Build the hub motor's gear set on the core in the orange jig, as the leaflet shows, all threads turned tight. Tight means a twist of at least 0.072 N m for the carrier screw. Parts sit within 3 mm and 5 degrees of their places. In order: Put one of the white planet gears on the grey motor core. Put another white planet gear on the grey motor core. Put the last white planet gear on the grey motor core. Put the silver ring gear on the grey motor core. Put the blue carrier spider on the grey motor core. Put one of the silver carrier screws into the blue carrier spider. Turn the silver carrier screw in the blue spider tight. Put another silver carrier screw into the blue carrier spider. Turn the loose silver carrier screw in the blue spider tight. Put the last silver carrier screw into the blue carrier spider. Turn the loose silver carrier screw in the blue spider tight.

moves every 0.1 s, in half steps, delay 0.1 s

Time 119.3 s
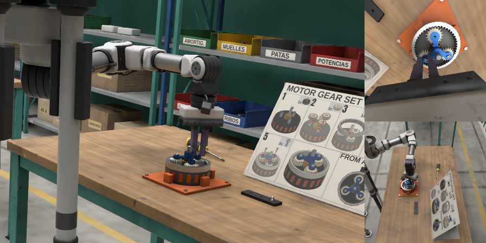C511 R520600645500600500409500458014e455544709

R500500500500382500500
R500500500500380500500
R500500500500380502500
R500500500500380502500
R500500500500380500500e496482498
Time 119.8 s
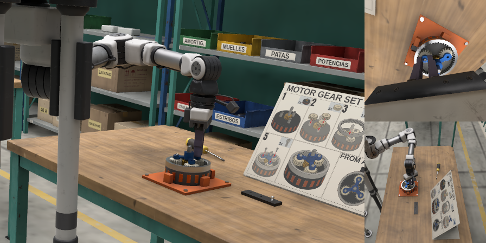C511 R520600645500600499496499400014e455539708

R500500500500382500500
R500500500500382502500
R500500500500380502500
R500500500500380500500
R500500500500382500500e498476494
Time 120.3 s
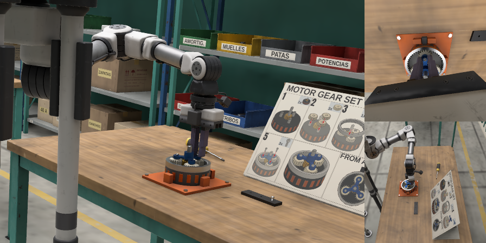C511 R520600645500600499587499452014e454533707

R500500500500384502500
R500500500500392502486
R500500500500430502500
R498500500500480500500
R500500500500542500500
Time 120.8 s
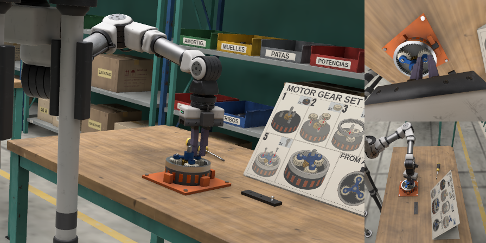C511 R520600645500600499591500542014e454526705

R500500500500592500500
R500500500500616498500
R500500500500618498500e501536510
R500500500500618498500
R500500500500620500500
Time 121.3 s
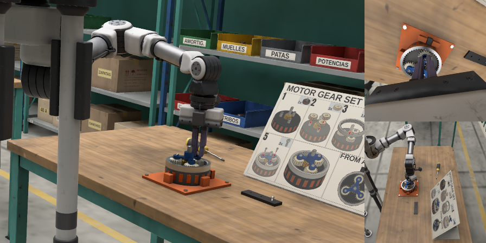C511 R520600645501600500595499469008e454532707

R500500500500620500500
R500500500498620498500
R500500498498620498500
R500500498500618498500
R502500498500618500500
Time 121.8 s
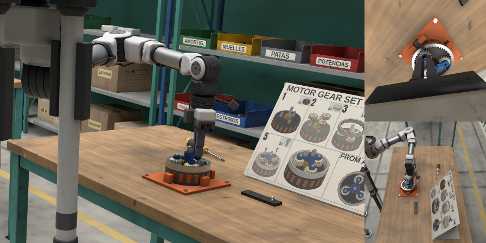C511 R520600646501600499515499401008e455538708

R502500498500620500500e504528504
R500500498498620498500
R500500498498620498500
R500500498498620500500
R500500498498620500500
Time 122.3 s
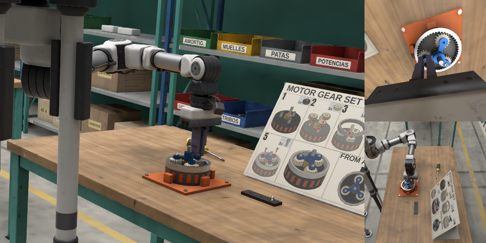C511 R520600646501600500419501442008e455544709

R500500498498620500500
R500500498498620498500
R500500496498618498500
R500500496500618500500
R500500496500620500500e502520502
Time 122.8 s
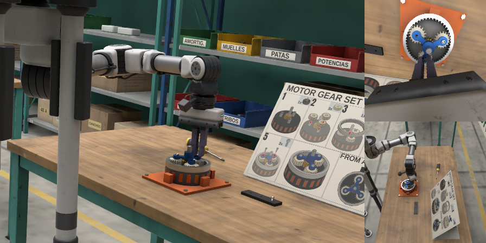C511 R520600646501600499411501546008e456548709

R500500498498620500500
R500500498498620500500
R500500498500620498500
R500500498500618498500
R500500498500608500510
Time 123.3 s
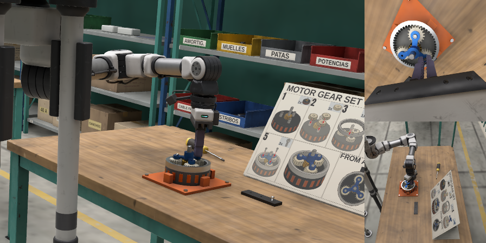C511 R520600646501600500501500600008e456552709

R500500498498570500505
R500500498498528500500
R500500498500506500500
hold
hold
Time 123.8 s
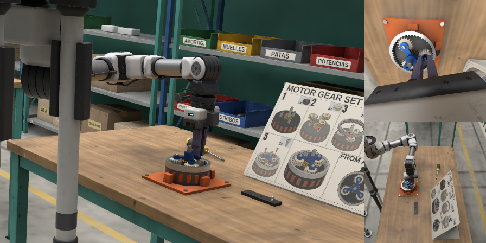C511 R520600645501600500552500585013e457553709

hold
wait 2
R500500500500454500500
R500502500500406500500e500500500
R498502500500386500500
R498502500500386502500
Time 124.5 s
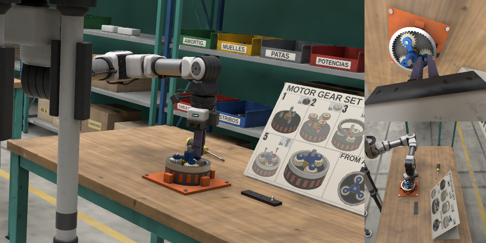C511 R520600645501600500521500598013e457553709

R500502500498386502500
R500502500500386500500
R498502502500386502500
R498502500500386502500
R500502500500384500500
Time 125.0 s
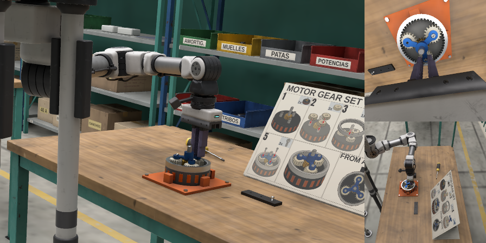C511 R520600645501600500425501567013e456549709

R500502500500384500500
R498502500500386500500e496490500
R498502500498386502500
R498502500498386502500
R500502500500384500500
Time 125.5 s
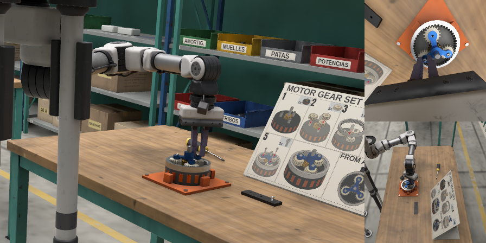C511 R520600645501600499405500468013e456546709

R500502500500384502500e500486498
R500502500500386502500
R500502500500386500500
R498502500500386500500
R498502502500386502500e498486498
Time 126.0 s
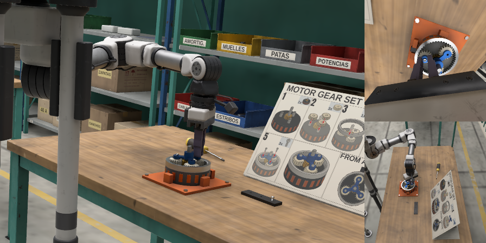C511 R520600645501600499482500402013e455541709

R500502500500386502500
R500502500500386502500
R498502500500386500500
R498502500500386500500
R498502500500396502487
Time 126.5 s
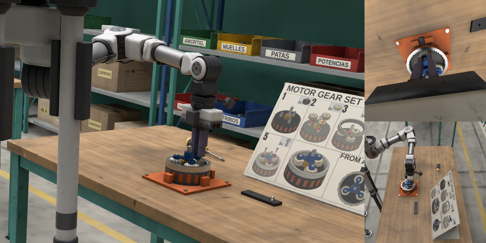C511 R520600645501600499577499436013e454535708

R500502500500434502500
R500502500500472500500
hold
hold
hold
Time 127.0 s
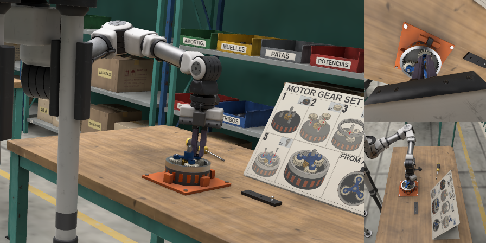C511 R520600645501600499598499482008e454531707

hold
R500502500500544500500e504522504
R500502500500588500500
R500502500498606500500
R500502500498608498500
R500502500498608498500
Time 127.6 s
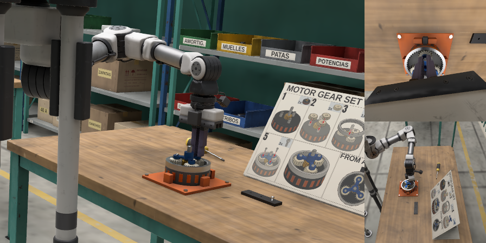C511 R520600645500600500578499438008e455535708

R500502500500604498500
R500502500500580500500
R502502498500554500500
R502502498500540500500
R502502498498538500500
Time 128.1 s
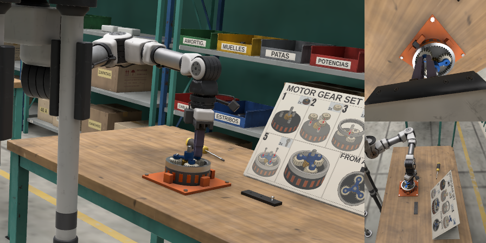C511 R520600646500600500513500401008e455539708

R500502498498538500500
R500502498498542498500
R502502498498566498500
R502502498500592500500
R502502498500606500500e506526502
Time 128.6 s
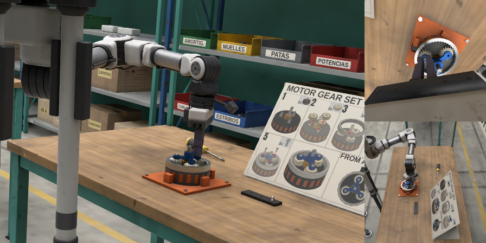C511 R520600646501600500472500404008e455541709

R502502498498608498500
R500502498498608498500
R500502498498608500500
R500502498498610500500
R500502496498604500500
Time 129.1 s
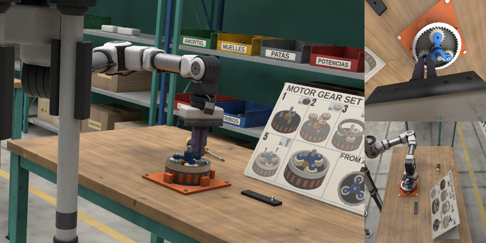C511 R520600646501600500405501468008e455546709

R500500500500478500500
hold
hold
hold
hold
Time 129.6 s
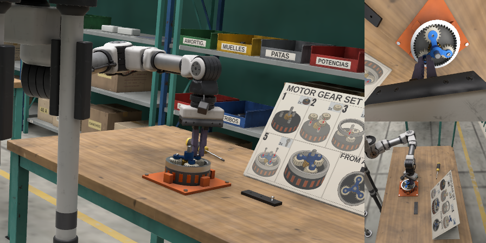C511 R520600646501600500403501477008e455546709

R500500500500542500500
R500500500500584500500
R500500498500604500500
R500500498500604500500
R500500498500604500500e504518500
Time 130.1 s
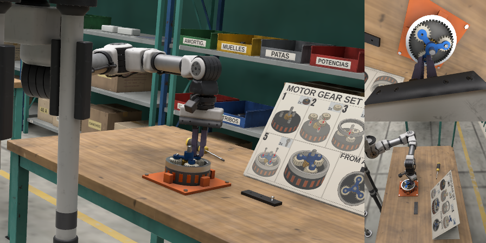C511 R520600646501600500403501526009e456547709

R500500500500604500500
R502500500498602500500
R502500500498594500510
R500500500500562498505
R500500500500526498500
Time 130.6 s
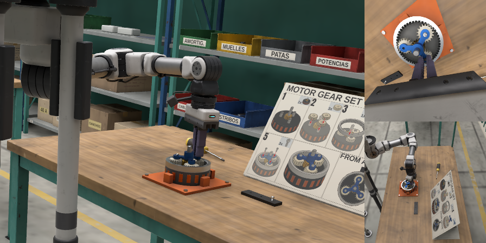C511 R520600646500600499463501593008e456551709

R500500500500506500500
hold
hold
hold
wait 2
R502478498
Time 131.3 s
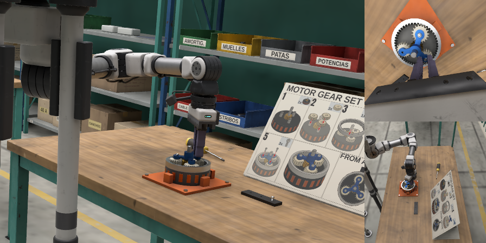C511 R520600646500600499474501596014e456551709

R504456496500494500505
R517444487500474500500
R534446475500452500500
R544466467500438500500
R545488465500432500500
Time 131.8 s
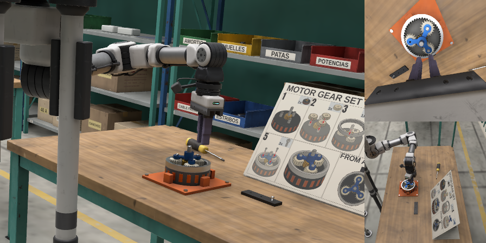C511 R524590643500600499456501590018e461544707

R547504464500430500500
R547512462500430500500
R547516462500432500500e548500466
R547520464500432500500
R547522464500430500500
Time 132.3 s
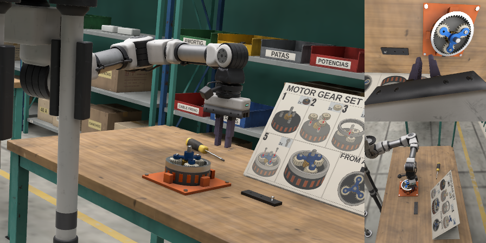C511 R537590633500600499411500546019e474540698

R547524464502430500500
R547524462500430500500
R545526465500430498500
R545528465500430498500
R547528462500430500500
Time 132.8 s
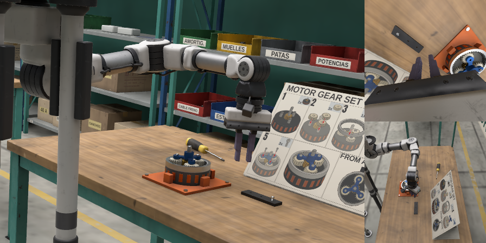C511 R549597624500600500401500483019e485540688

R547528464500430500500
R547528464500432498500
R545526465500434498500
R544526467500436500500
R534520473500450500500
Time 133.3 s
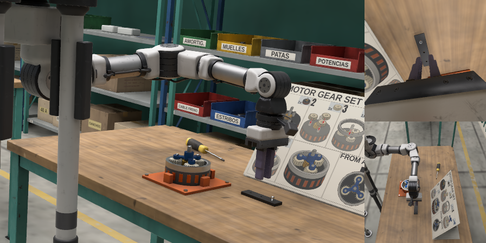C511 R562604614500600499431500428019e496543676

R523514482502466500500
R511508491502482498500
R504502498500494498500
hold
hold
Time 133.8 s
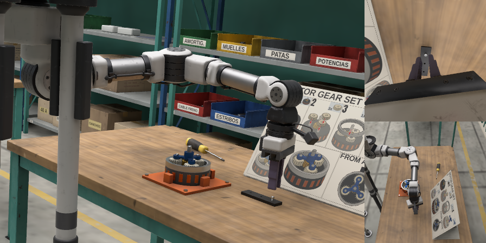C511 R568608610501600500454500411019e499544669

R500516498
R500532498
R498536498
R498528498498500500500
R500516498
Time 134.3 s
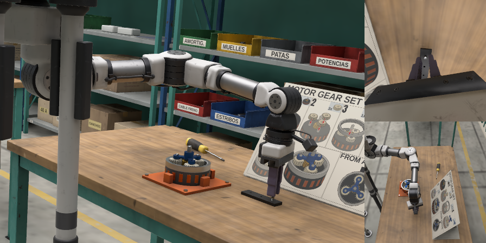C511 R568613610501600500454500411019e500547670

R500506500
hold
hold
R500498500500500500482
hold
R500500500
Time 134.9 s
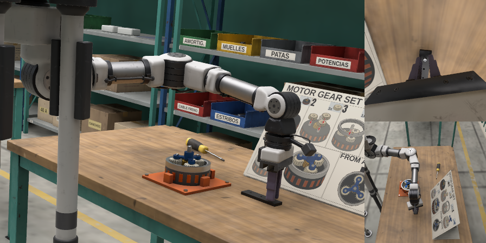C511 R567615610500600499454499411018e500548670

hold
hold
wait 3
R500480500
R500456500500498500500
R494428502500492500500
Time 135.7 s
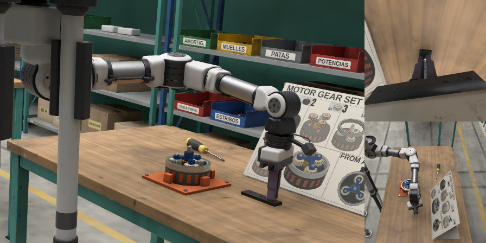C511 R567613610500600499454499411008e500547670

R486414507502482502500
R471424514500462502500
R457448519500444502500
R452472524500436500500e469476540
R449486522500434502500e469486540
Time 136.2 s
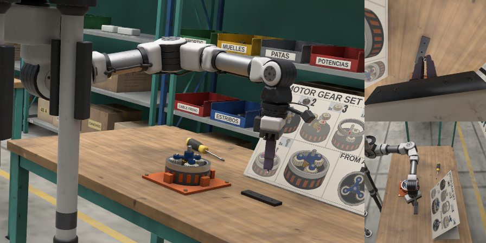C511 R562595612501600499479499402008e495536674

R449492522500434502500
R449492522500434502500
R450494524500432502500
R450494524500432502500
R450496524500434502500
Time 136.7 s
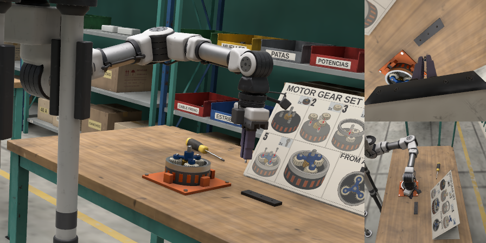C511 R548592618501600499539499408008e486531684

R451494522500434500500
R451496522500434502500
R449496522500434502500e460478525
R450498524500432502500e464504531
R450498524500432502500e462510533
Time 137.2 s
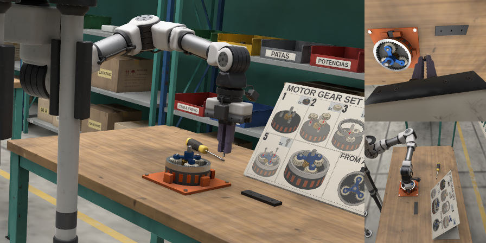C511 R535591624501600499585499448008e475524692

R450498524500434502500e460496527
R451500522502434500500
R451506520502436500500
R455514519500440502500
R469522514498458502500
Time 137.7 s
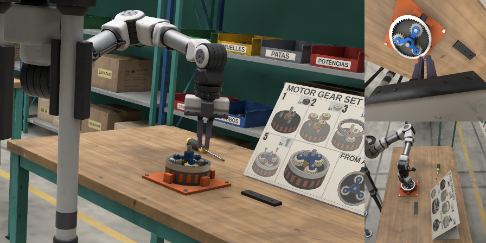C511 R521591630501600500600499507008e463522699

R482524507498476500500
R492516503500490500500
R498506502
hold
R500500500
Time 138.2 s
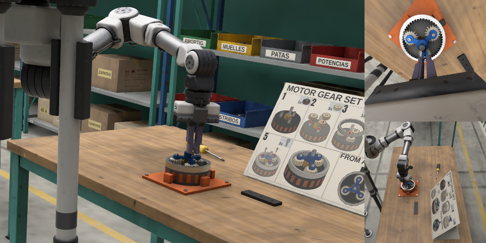C511 R516596632501600499596499528008e459521701

hold
R500502500502500500500
R500504500504500500500
R500506500
R500506500
R500506500
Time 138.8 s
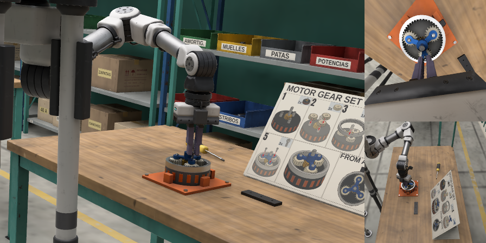C511 R516597632501600501596499528008e460520700

R500506500
R500506500
R500508500
hold
hold
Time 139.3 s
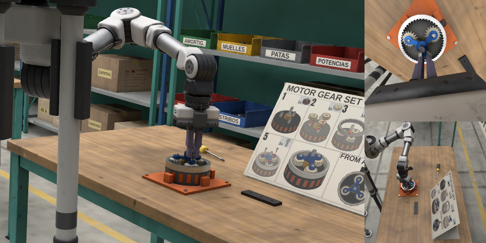C511 R516598632501600501596499528008e461521700

hold
R500502500
R500506500
R500508500
R502510500
R502512500
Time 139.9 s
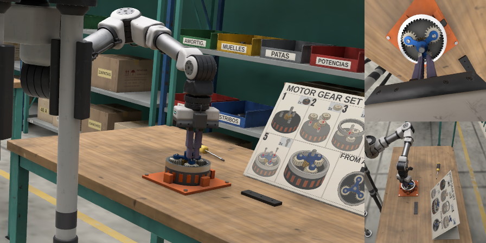C511 R516599632501600501596499528008e461521700

R500500500
R500500502
hold
hold
hold
hold
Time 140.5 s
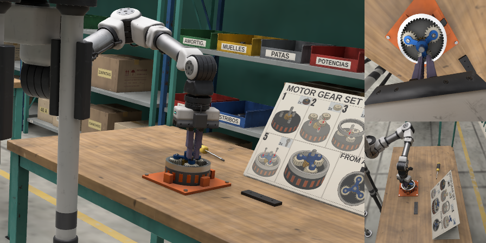C511 R516599632501600501596499528008e461521700

R500502504
R498504506502500500500
R498504504
R498504502
R498504500
R500504498
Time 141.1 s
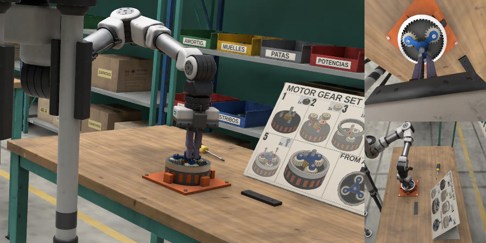C511 R516599632501600501596498528008e461521700

hold
R502504498
R502504500
R502504502
R502500504
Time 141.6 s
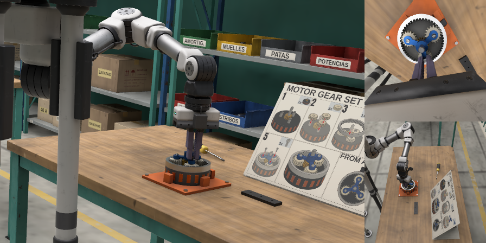C511 R516599632501600501596499528008e461521700

hold
R500500504
R498500504
R500502502
R500504500
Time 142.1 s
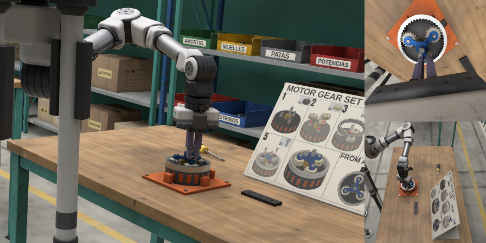C511 R516599632501600501596499528008e461521700

hold
hold
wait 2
R502502500
R502504500
hold
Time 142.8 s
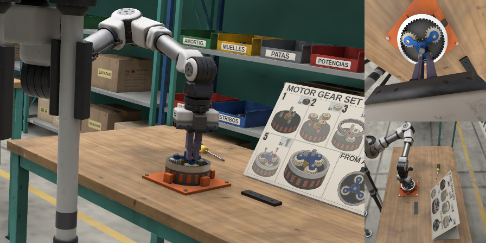C511 R516600632501600502596499528008e461522700

hold
R502502502500548500500
R502502502500598502500
R500500502500618502500
R500500500500620500500
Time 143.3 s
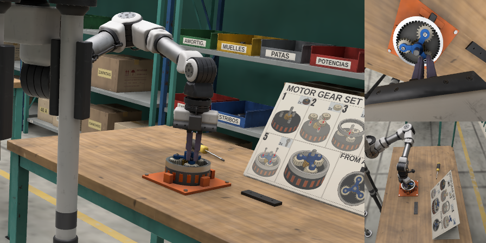C511 R516600632500600502599500483008e462524701

R502500500500620500500
R502500500500620502500e505534510
R500500500500620502500
R500500500500618502500
R500500500500618502500
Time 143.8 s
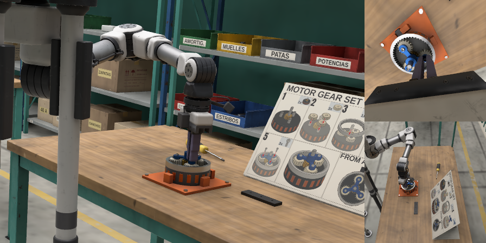C511 R516600632501600502529501404008e463532703

R500500500500620502500
R500500500500620502500
R500500500500618502500
R500500500500618502500
R500500500500620502500e502528504
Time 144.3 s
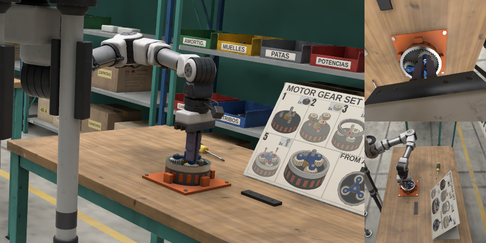C511 R516600632501600502429502430008e463538704

R500500500500620504500
R500500500500618504500
R500500500498618504500
R500500500498620502500
R500500500500620502500
